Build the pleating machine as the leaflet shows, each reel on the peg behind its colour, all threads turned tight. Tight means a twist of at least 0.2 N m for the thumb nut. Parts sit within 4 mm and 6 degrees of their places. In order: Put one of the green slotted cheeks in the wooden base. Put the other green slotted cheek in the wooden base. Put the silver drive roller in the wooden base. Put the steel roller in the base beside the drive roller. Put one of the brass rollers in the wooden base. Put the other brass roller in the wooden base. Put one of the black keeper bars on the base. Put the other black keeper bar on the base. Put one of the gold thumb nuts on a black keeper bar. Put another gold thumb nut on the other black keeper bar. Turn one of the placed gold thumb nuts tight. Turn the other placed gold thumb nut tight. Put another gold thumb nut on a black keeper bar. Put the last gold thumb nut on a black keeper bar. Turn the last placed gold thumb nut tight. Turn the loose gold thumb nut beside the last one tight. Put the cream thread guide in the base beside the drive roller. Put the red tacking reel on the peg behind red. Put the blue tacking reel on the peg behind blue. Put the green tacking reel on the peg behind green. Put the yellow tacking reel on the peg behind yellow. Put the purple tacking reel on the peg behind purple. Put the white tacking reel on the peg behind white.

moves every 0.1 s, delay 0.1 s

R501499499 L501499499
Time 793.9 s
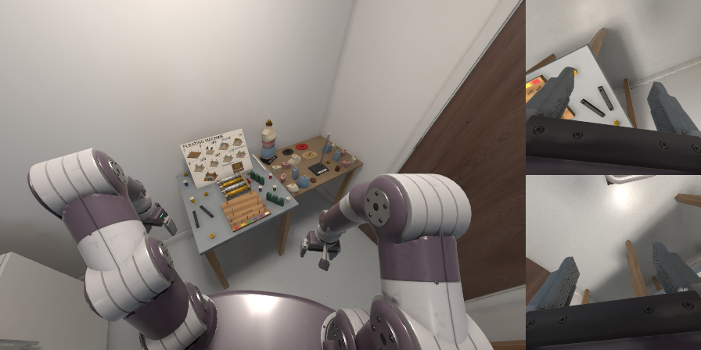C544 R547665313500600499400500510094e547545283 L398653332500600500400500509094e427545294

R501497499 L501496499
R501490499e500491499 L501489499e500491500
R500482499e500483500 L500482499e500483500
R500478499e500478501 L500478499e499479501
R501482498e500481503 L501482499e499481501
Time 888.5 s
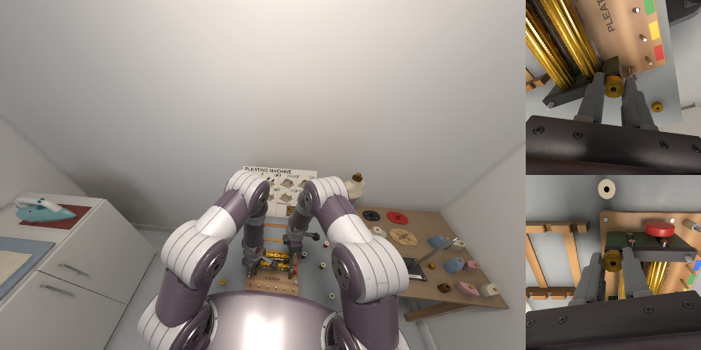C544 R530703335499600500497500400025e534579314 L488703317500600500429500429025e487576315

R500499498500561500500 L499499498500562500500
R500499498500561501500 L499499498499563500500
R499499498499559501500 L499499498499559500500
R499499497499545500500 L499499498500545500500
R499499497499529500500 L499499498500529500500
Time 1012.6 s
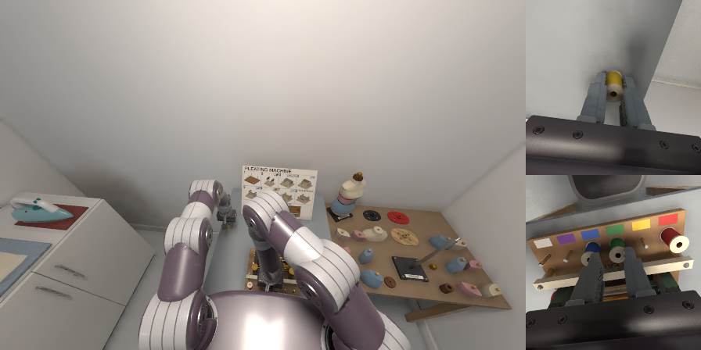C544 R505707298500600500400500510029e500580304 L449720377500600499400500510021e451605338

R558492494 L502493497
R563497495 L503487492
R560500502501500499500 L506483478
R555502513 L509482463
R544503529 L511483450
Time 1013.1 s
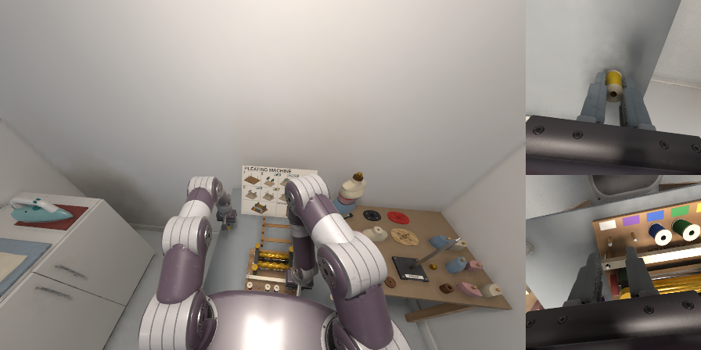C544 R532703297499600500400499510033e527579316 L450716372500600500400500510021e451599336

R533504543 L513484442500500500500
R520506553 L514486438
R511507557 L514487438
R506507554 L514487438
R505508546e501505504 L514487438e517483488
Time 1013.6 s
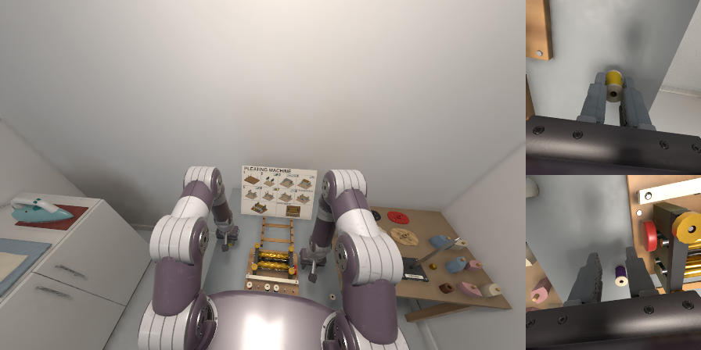C544 R547706320499600500400499510033e547579321 L457708344500600501400500510021e456583329

R503508530 L514488439499500500500e519487490
R502508518 L517488440
R501505508 L522489442
L529490446
L537492460
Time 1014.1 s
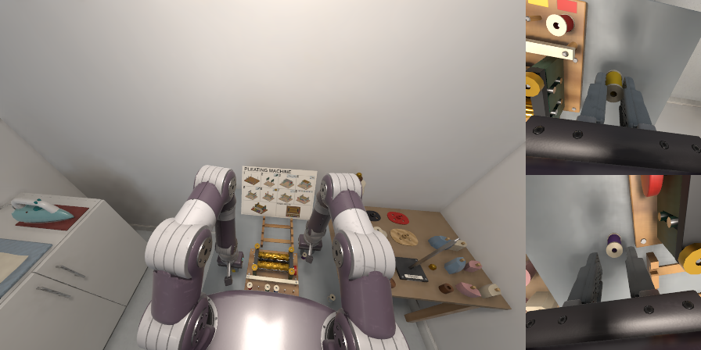C544 R549711335500600500400500510033e548585324 L466703313500600501400500509021e469577322

L543495475
R500500499500500500500 L545500487
L543503495
L530506498
L519508500
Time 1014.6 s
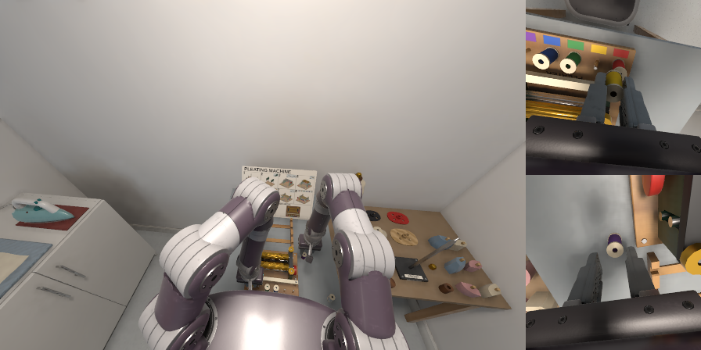C544 R548711335500600500400500510033e547585325 L487702301499600500400499510021e494576308

L509506500
hold
hold
hold
hold
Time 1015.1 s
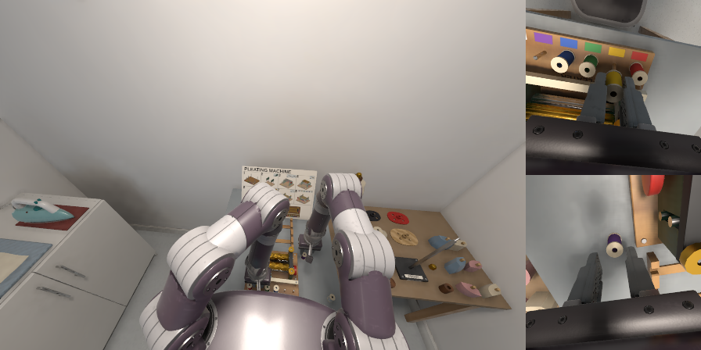C544 R548711335500600500400500510033e548585324 L493704301500600500400500510021e498578306

hold
R498498500 L499500499
L498500499
R499499499
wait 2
L500500499
L500502500
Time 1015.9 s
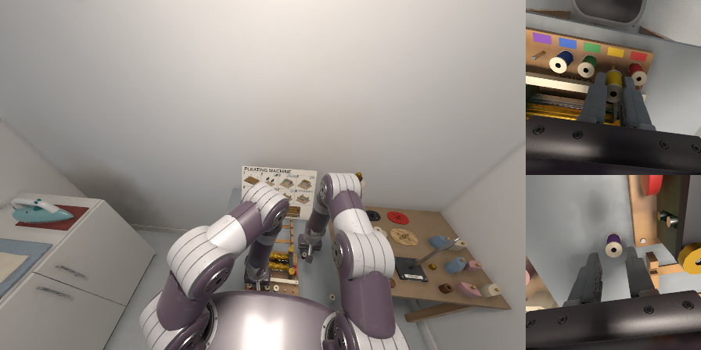C544 R548711335500600500400500510033e547585324 L492704301500600500400500510021e497578306

L499503500
L499504500
L500505500
L500505499
L500505499
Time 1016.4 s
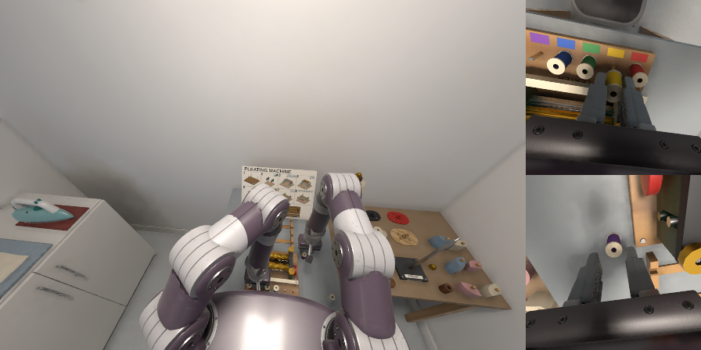C544 R548711335500600500400500510033e547585324 L492706301500600500400500510021e498580307

L499505499
L499505499
L500504499
L500504499
L499505499
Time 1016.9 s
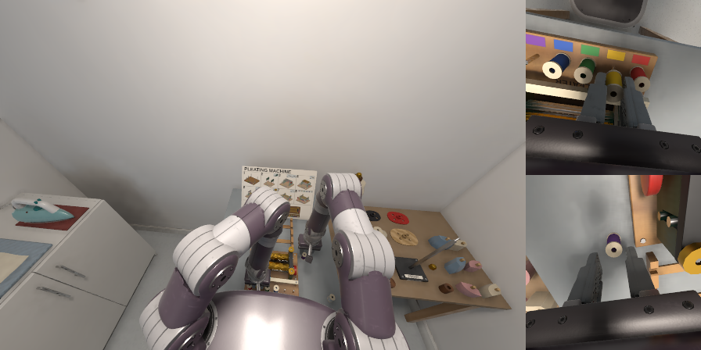C544 R548711335500600500400500510033e547585324 L492709301500600500400500510021e499583308

L499505499
L500505500
L500505500
L499505499
L499504499
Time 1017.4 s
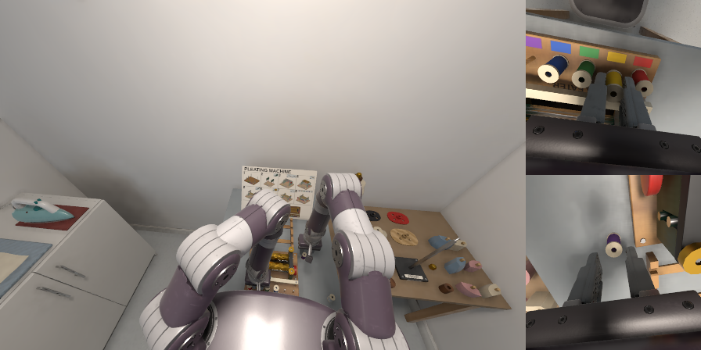C544 R548711335500600500400500510033e547585324 L492712301500600500400500510021e499586308

L500505499
L500505499
L499505499
L499504499
L499505499
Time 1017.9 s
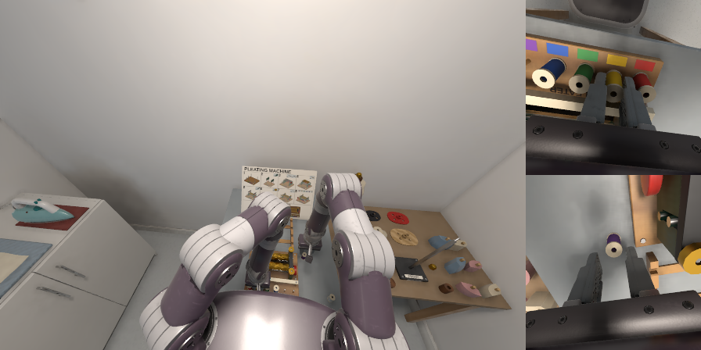C544 R548711335500600500400500510033e547584324 L492715301500600500400500510021e500590309

L500505499
hold
hold
L500499499
hold
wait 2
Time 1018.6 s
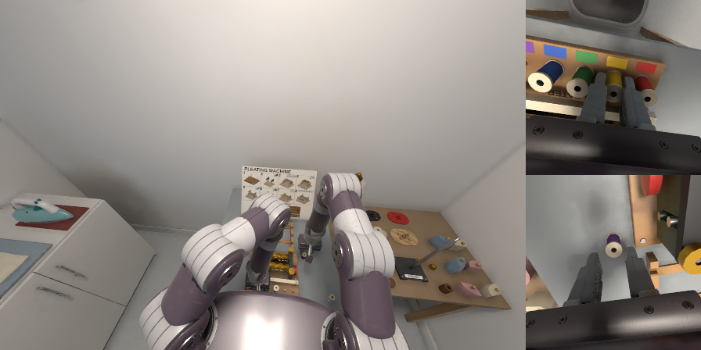C544 R548711335500600500400500510033e547585324 L492717301500600500400500510021e500591309

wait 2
R499507498 L499500500500500500510
R498515497 L499500500500500500507
R498520498
R499521499 L500498499
R500517499 L500491499
